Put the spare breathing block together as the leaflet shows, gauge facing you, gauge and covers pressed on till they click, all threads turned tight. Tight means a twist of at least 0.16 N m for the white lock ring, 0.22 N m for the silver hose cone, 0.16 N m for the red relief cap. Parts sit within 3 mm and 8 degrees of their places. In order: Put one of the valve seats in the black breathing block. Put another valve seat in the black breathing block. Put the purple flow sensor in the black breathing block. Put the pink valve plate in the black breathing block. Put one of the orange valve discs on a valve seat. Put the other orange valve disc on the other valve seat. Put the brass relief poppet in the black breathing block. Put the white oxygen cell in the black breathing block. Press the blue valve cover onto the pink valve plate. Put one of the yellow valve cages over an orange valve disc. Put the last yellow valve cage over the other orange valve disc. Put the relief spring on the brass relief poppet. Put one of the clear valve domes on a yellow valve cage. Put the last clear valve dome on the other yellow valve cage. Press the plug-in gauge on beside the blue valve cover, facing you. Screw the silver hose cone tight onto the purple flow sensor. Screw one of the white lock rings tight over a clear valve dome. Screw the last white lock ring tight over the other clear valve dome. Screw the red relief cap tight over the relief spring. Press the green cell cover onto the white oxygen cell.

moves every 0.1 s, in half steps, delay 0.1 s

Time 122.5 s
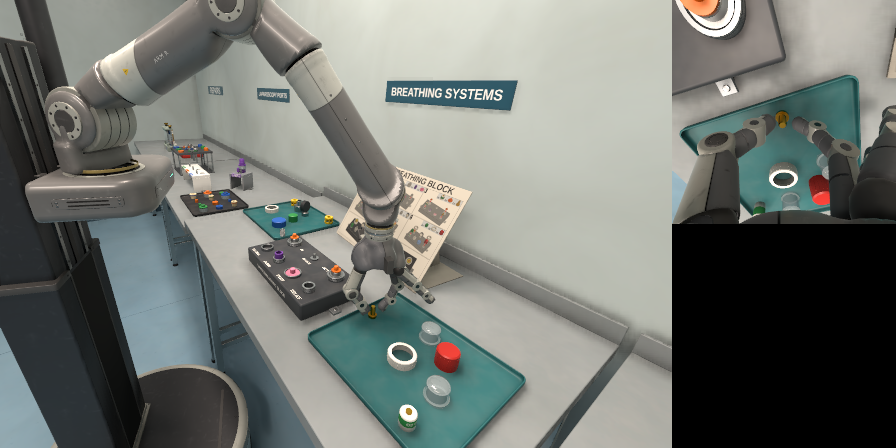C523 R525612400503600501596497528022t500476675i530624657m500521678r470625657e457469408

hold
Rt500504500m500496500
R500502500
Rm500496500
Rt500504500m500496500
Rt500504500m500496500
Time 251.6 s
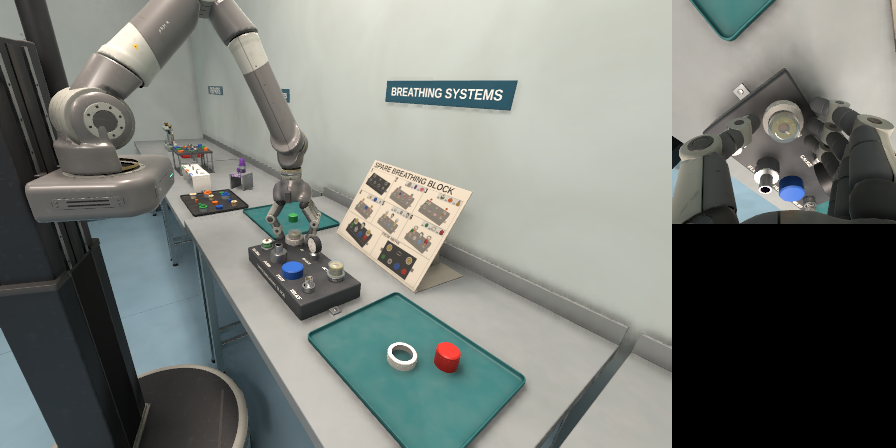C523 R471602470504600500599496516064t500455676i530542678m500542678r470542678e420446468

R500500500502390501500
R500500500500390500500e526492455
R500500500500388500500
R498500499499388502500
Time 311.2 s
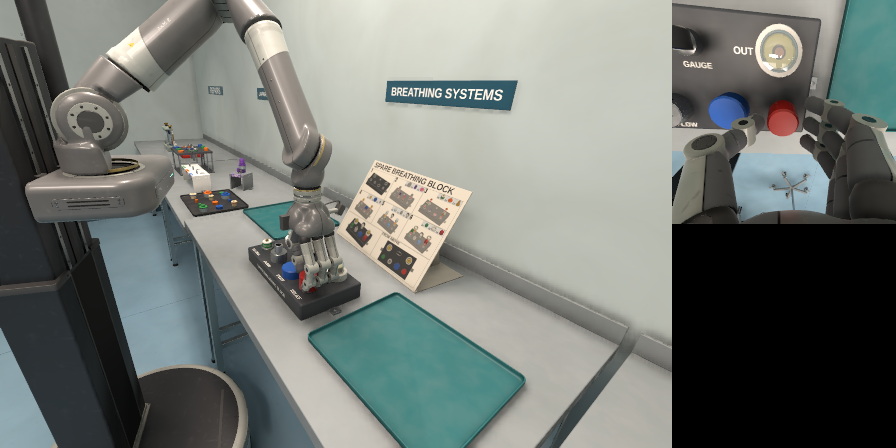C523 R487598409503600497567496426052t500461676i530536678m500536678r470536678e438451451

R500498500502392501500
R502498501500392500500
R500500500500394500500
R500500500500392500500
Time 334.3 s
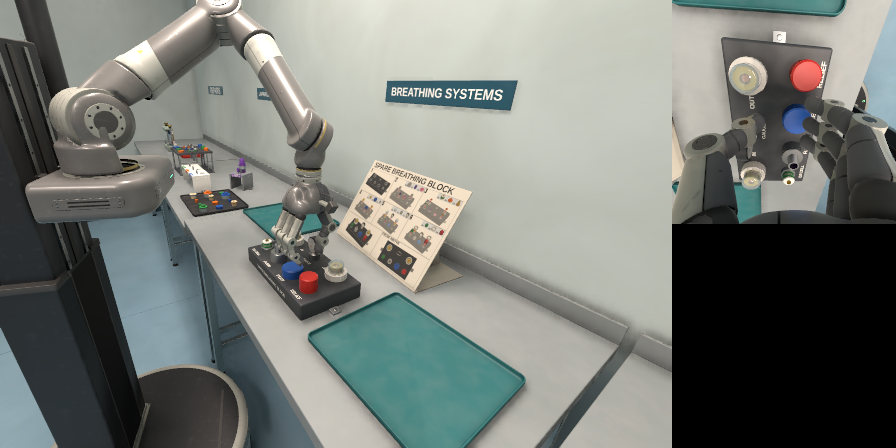C523 R484591426498600498420497440051t500462676i530535678m500536678r470536678e427460478

hold
hold
Rt500497501i500505502m500503501r500505502
Rt500484505i500523503m500516504r500523503
Rt500465505i500557497m500535504r500555498
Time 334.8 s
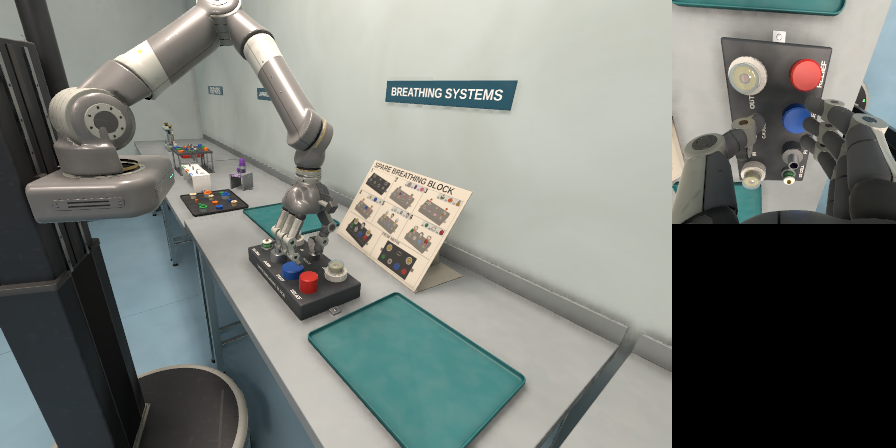C523 R483591426498600498420497440052t500461676i530536678m500537678r470537678e427460478

Rt500453500i500573484m500545500r500571485
Rt500464497i500562477m500538496r500557481
Rt500479496i500530485r500531484
Rt500488496i500513491r500515490
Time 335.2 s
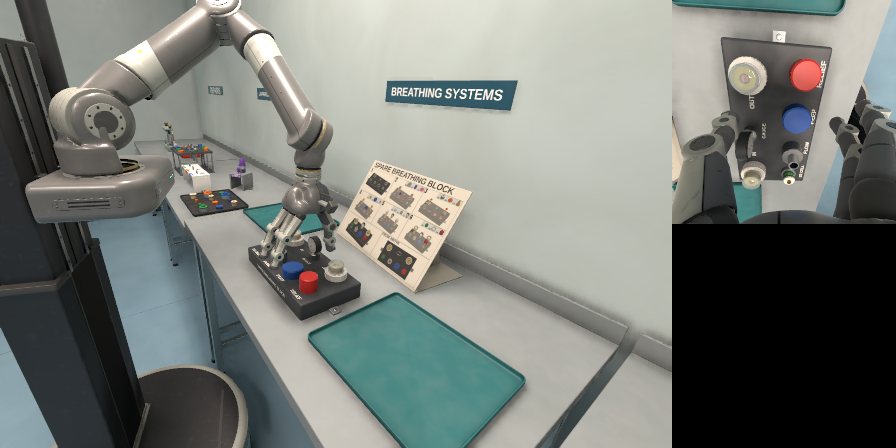C523 R483591426498600498420497441139t500419680i530609668m500582681r470607670e427460478

Ri500507494r500510492
hold
R499490502t500506499m500492500
R497476510500498500500t500511500m500488500
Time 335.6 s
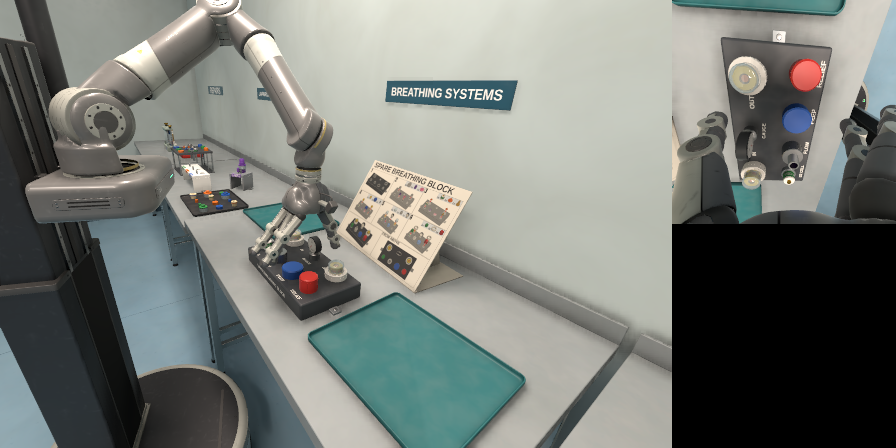C523 R483591426498600498420497441152t500409676i530623658m500590678r470623659e427460478

R493464533500490500500t500511499m500490499
R487458566500480500500t500509499m500491499
R482464591500474500500t500507499m500490499
R480476604499472502500t500506500m500489500e428484533
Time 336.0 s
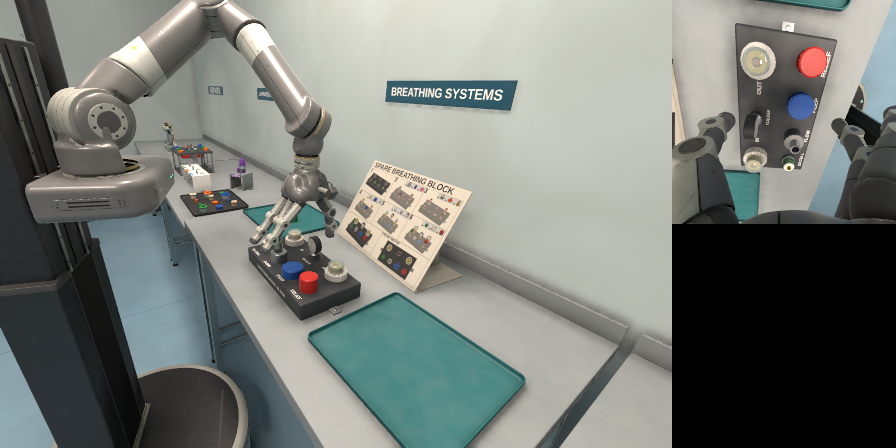C523 R482584434498600498425497434132t500421676i530625657m500577678r470622659e418455480

R480486608499470502500t500506500m500488500e435492532
R479494610500468500500t500507500m500488500e439494525
R477500609502470501500t500508500m500488500
R477504609502470501500t500508500m500488500
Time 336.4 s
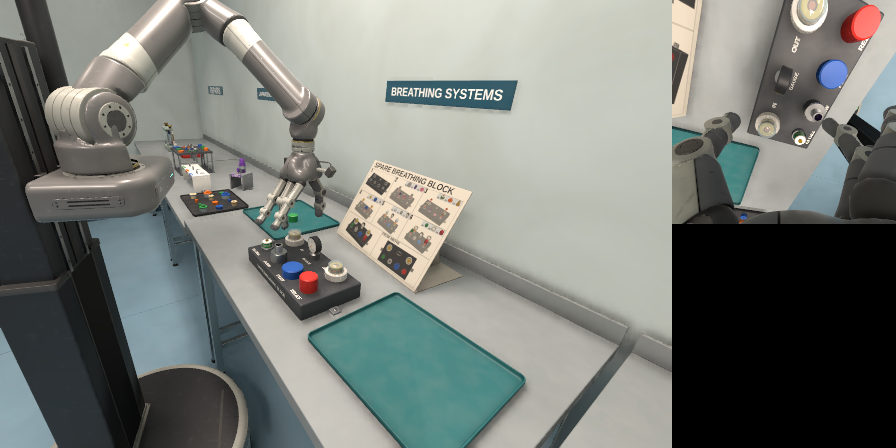C523 R476580461498600497444496417107t500430676i530625657m500560678r470622659e400453488

R480506608502468501500t500508500m500488500
R480510608500468500500t500509500m500488500
R478512607500470500500t500509500m500488500
R477516609502470501500t500510500m500488500
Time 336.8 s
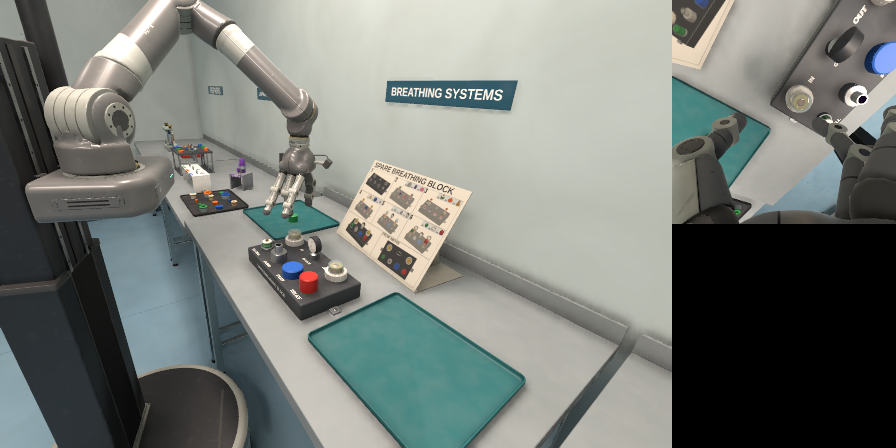C523 R472582482499600496463496407087t500437676i530625657m500548678r470622659e394454491

R478518607502470501500t500510500m500490500
R479522605503470499500t500509500m500495500
R479526605503470499500t500511500m500497500
R479528605502470501500t500512500
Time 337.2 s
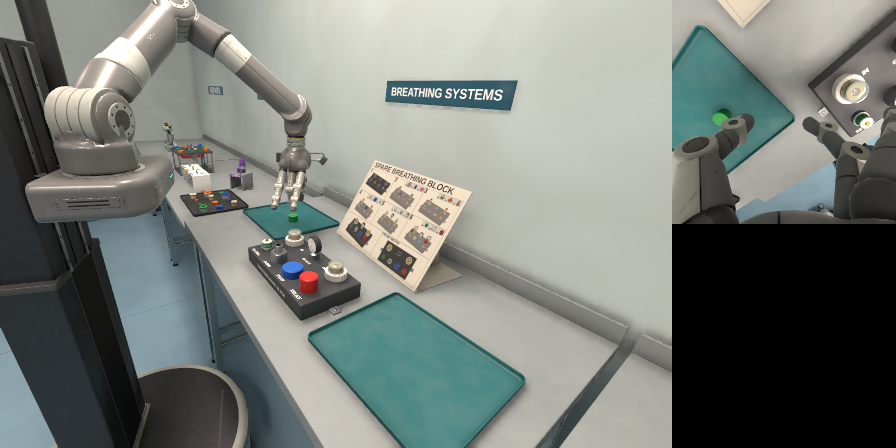C523 R467586506499600496485496401065t500448676i530625657m500536678r470622659e388459496

R480534604500472500500t500512500e487542531
R480540599501472498500t500502499i500499501m500495499r500502498e490548533
R481548590503474499500t500509498i500495504m500483496r500499500e496548530
R485556574503478499500t500503499i500500501m500498499r500502498
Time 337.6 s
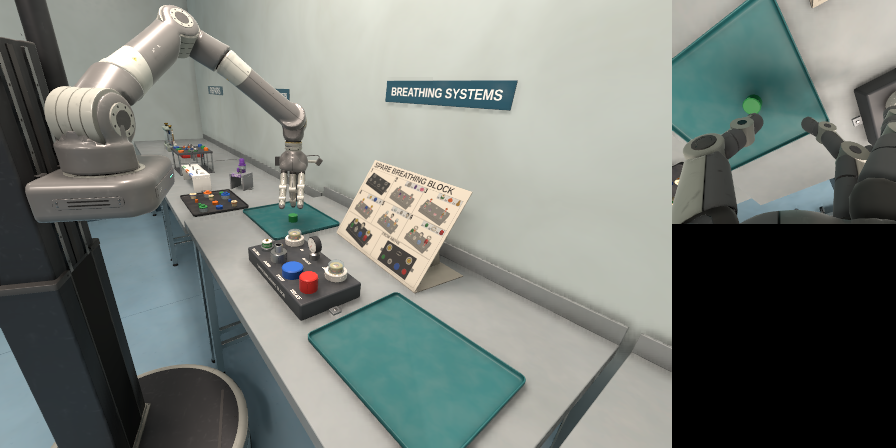C523 R462593529500600495508495400051t500459676i530625657m500534678r470622659e386468503

R492554551503486499500t500512498i500497503m500489497r500501499
R497544526503494499500t500501501i500503498m500509502r500505496
R500528507
R501512498i500502498r500505496
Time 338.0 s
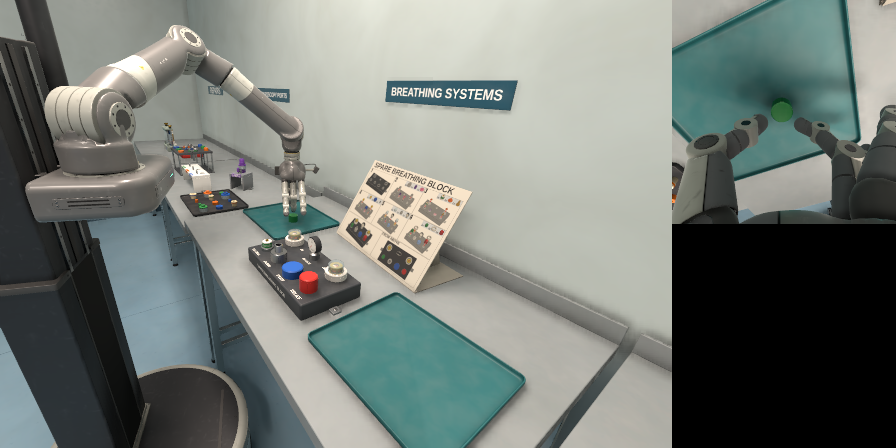C523 R459605541501600496520496402038t500466675i530624658m500527677r470620661e387479509

R499504497r500504496
R501500498500500500500r500502498
R501500498
hold
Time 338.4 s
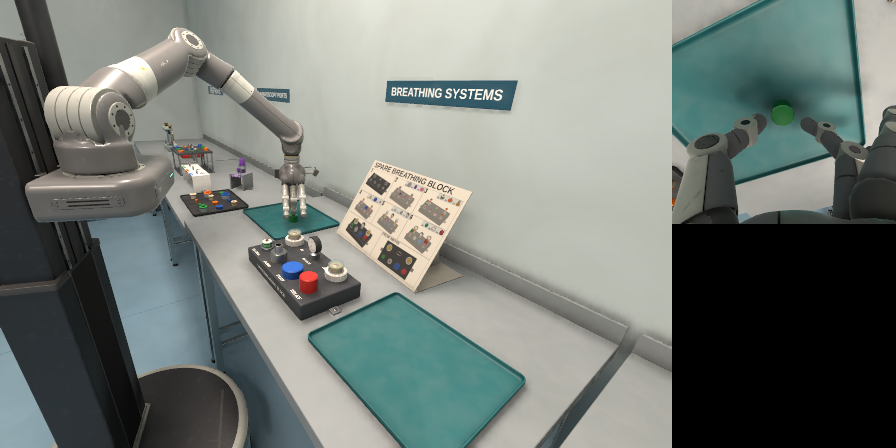C523 R460606541501600496520496402046t500464676i530625657m500533678r470624657e387479509

hold
R500506500
R500514500
R500524500
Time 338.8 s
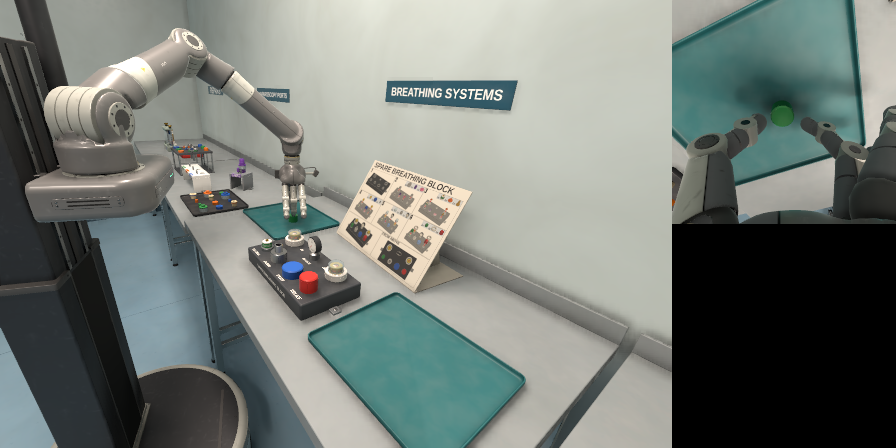C523 R460607541501600496519496402046t500464676i530625657m500533678r470624657e387479509

R500528500
R500522500
R501514498
hold
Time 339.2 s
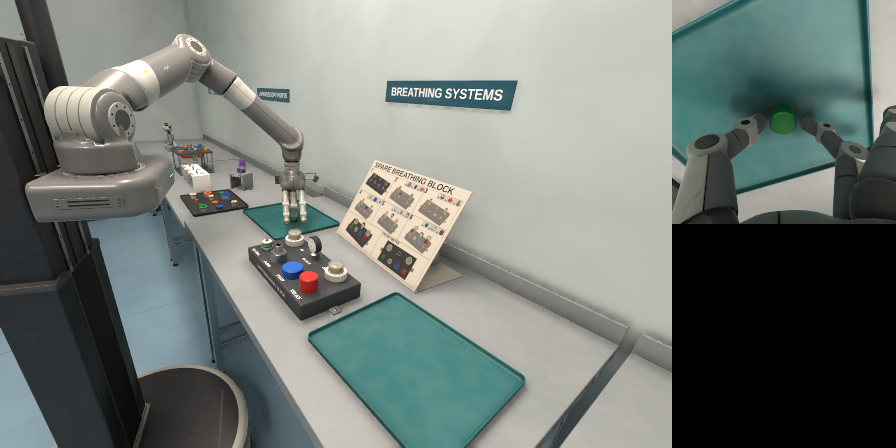C523 R460613541501600496520496402046t500464676i530625657m500533678r470624657e389482510

hold
hold
R500500500t500505500m500496500
R500502500
Rt500505500m500496500
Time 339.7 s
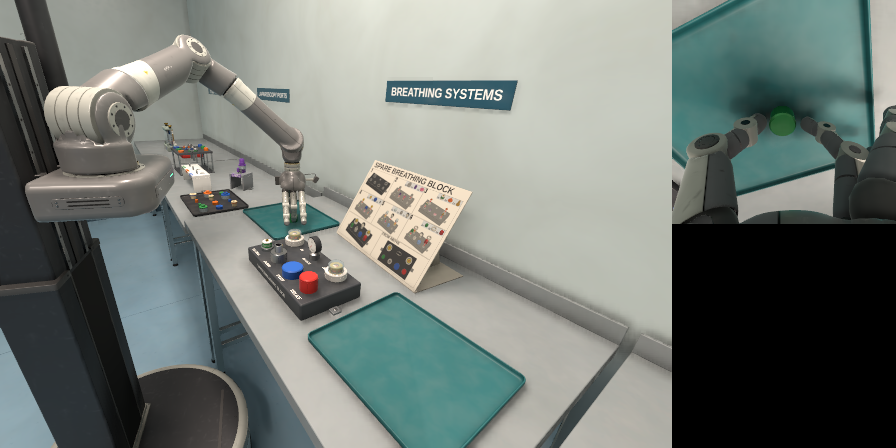C523 R460613541501600496519496402045t500465676i530625657m500533678r470624657e389483510

Rt500505500m500496500
Rt500505500m500496500
Rt500505500m500496500
Rt500505498i500499501m500492498
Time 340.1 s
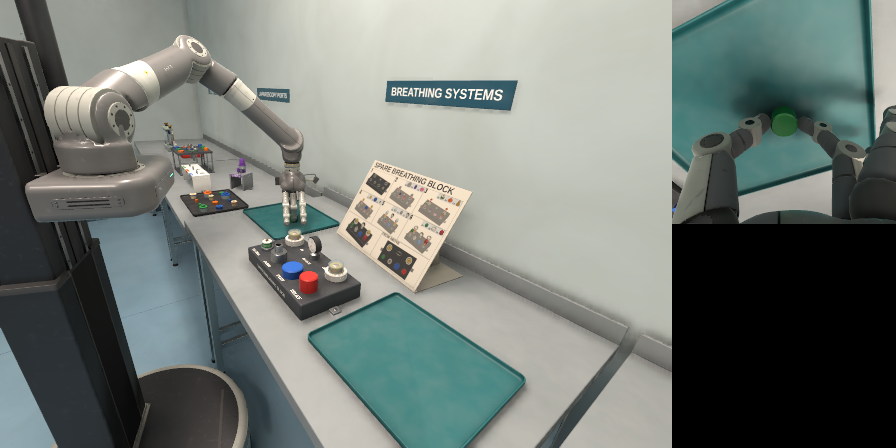C523 R460613541501600496519496402034t500470676i530625657m500528678r470624657e389483510

R500498500t500517494i500494505m500473490r500495505
R500484500t500529487i500493506m500457478r500493506
R500468496t500532485i500492506m500453474r500493506
R498448476500502500500t500533485i500492506m500453474r500492506
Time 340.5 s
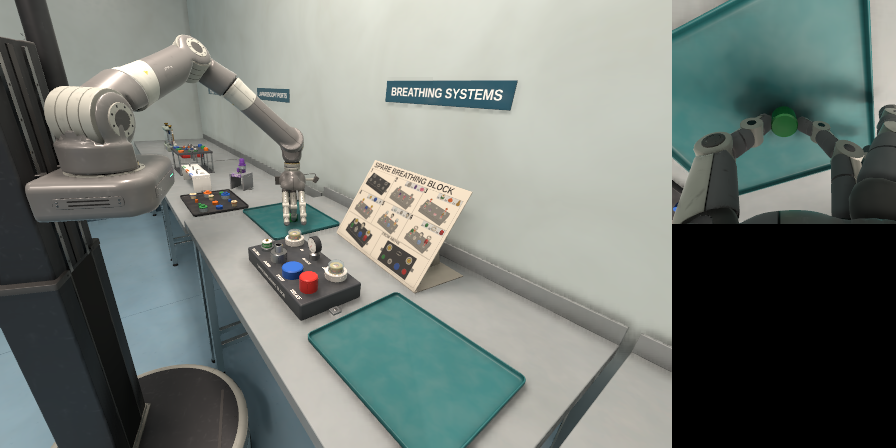C523 R460612541501600496519496402029t500473675i530620661m500526677r470621661e389482510

R496436451500506500500i500492506r500492506
R491440431500508500500t500532486i500492505r500492506
R489450415499510502500i500492505r500492505
R491462407499512502500i500492505r500493505
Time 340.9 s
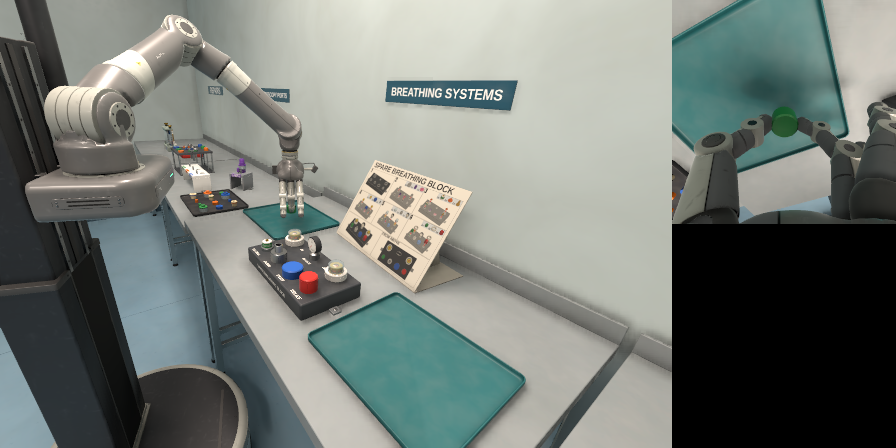C523 R459600531501600497516497401029t500474675i530611668m500526677r470612668e385470505

R491470403499512502500i500492505r500495503
R490476400497512501500i500492505r500496502e493458468
R489480399497512501500i500493503r500500499e495462469
R488482401497512501500r500498501e500462468
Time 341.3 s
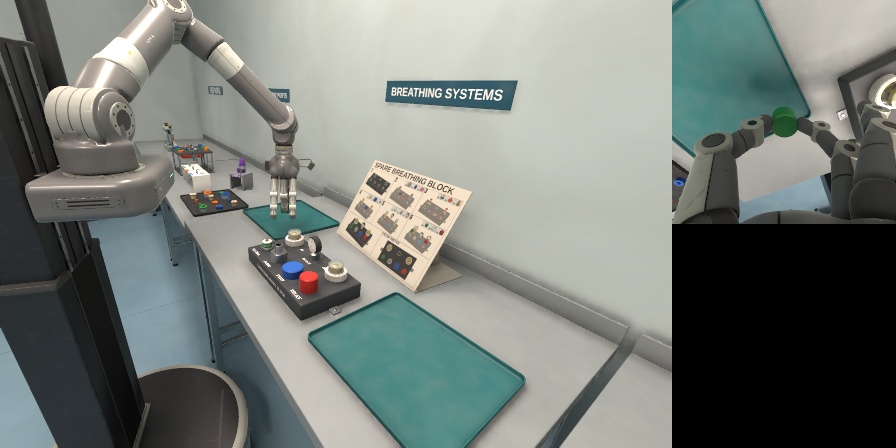C523 R457593510500600497507497400029t500474675i530601674m500526677r470604673e384458496

R490484400500512500500i500497501r500496502e506464466
R491490398500512500500i500498501r500494503e510468467
R489492399497514501500e516470468
R489496399497514501500m500452474r500497501e519472467
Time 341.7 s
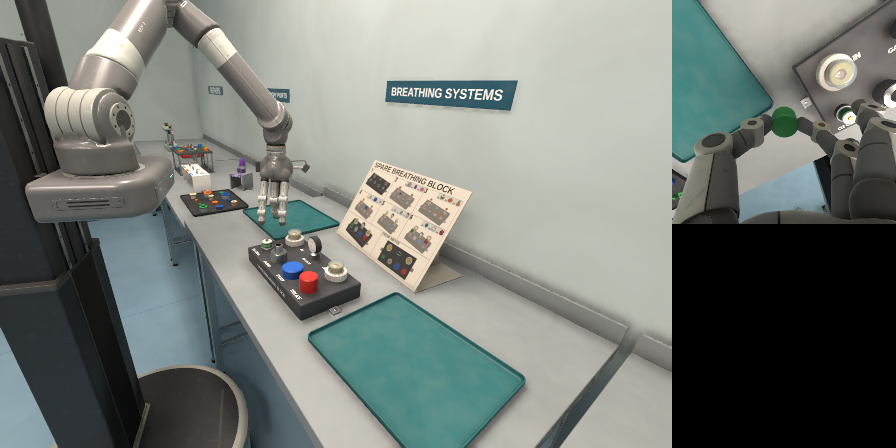C523 R454589488500600498497498400029t500474675i530596676m500526677r470600674e386449488

R490498400497512501500r500497501e522478469
R492504410499510502500r500496501e526484475
R492508426500508500500e527490481
R494514450498506499500e524498491
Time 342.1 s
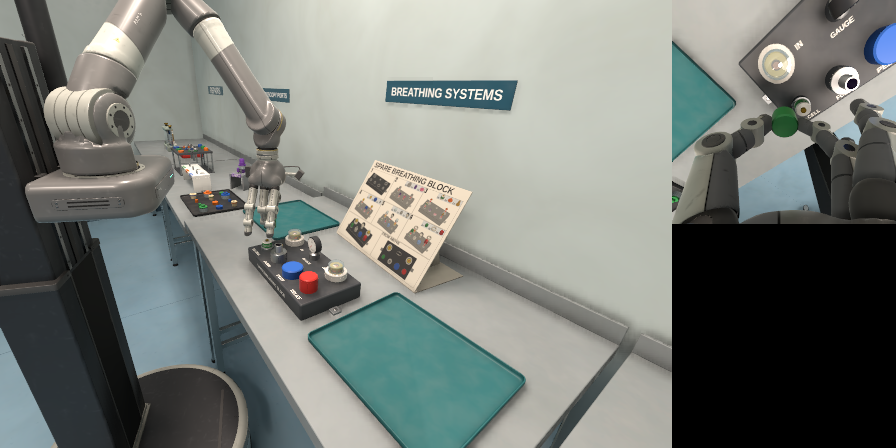C523 R452589466499600497488497401029t500474675i530595676m500526677r470595676e391444481

R498518476497504501500
R500514493
R501508498
hold
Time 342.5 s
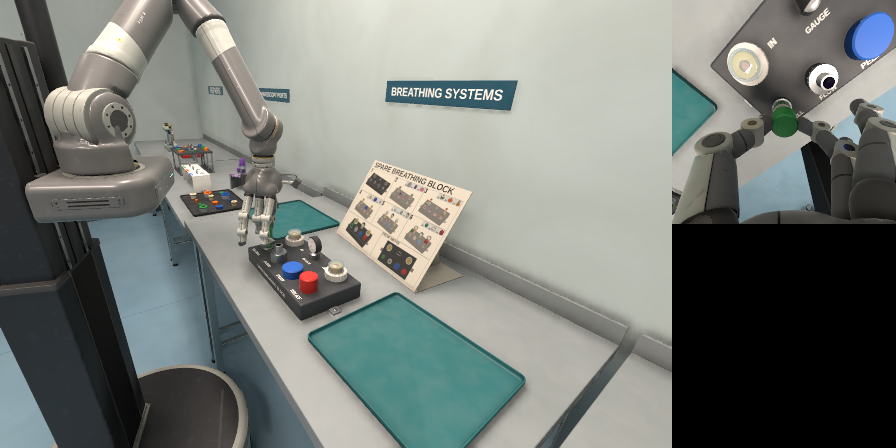C523 R451592459499600497485497401029t500474675i530595676m500526677r470594676e396444480

R500500500
hold
hold
R499504502
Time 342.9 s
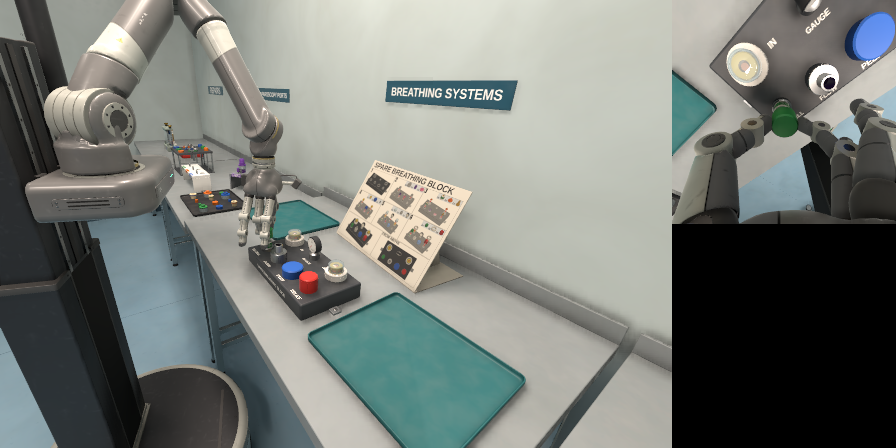C523 R451593459499600496485496401029t500474675i530595676m500526677r470594676e396444480

R501508503498500499500
R501514503
R501516503
R502518501
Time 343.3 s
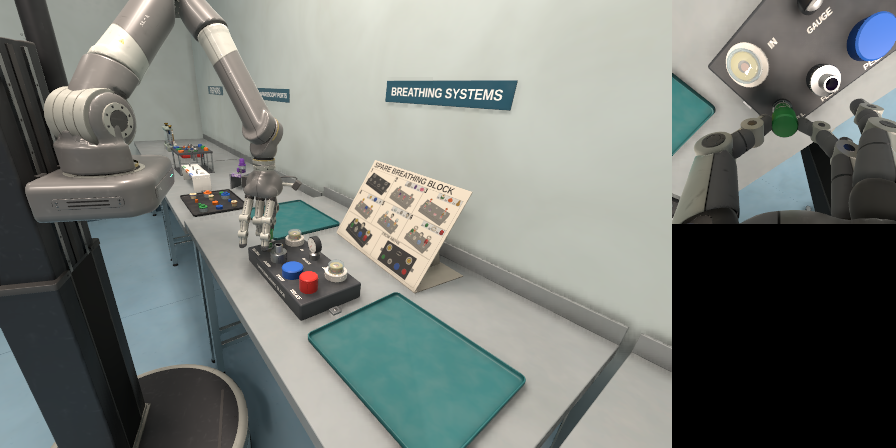C523 R451595460500600495485495401029t500474675i530595676m500526677r470594676e397446482

R500520500
R500520500
R500518500
R498518499
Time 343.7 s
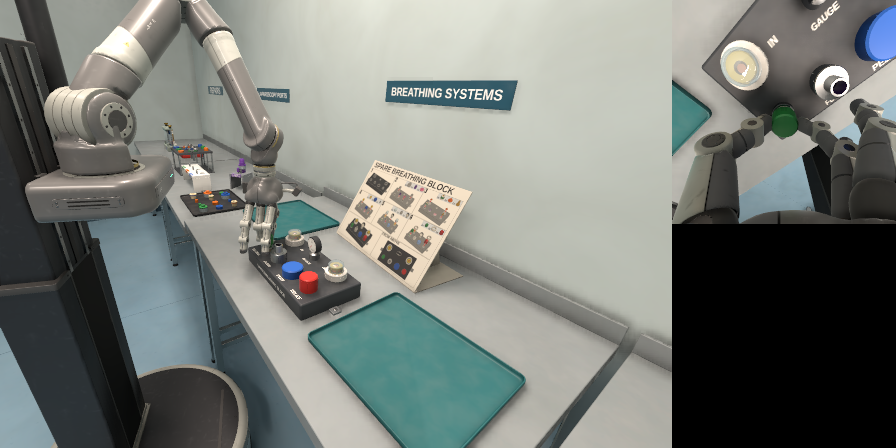C523 R452599460500600495485495401029t500474675i530595676m500526677r470594676e400448484

R498518499
R500518500
R500526500
R500526500
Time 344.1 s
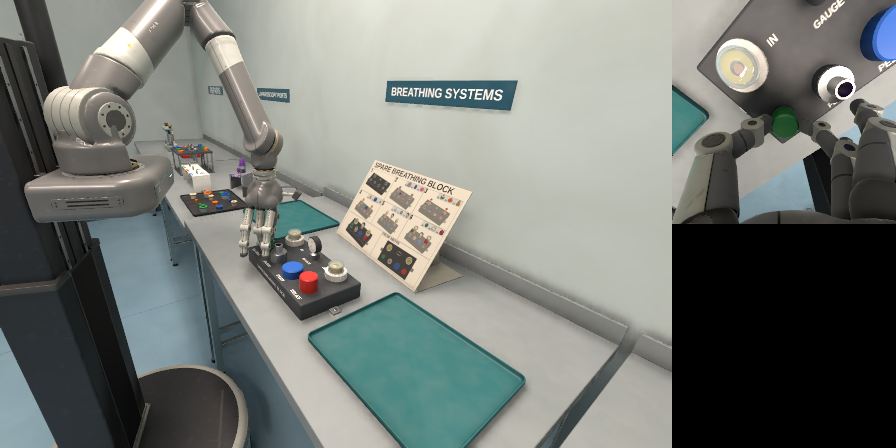C523 R452601460500600496485496401028t500475674i530595676m500526676r470594676e402450484

R500526500m500453476
R500526500
hold
hold
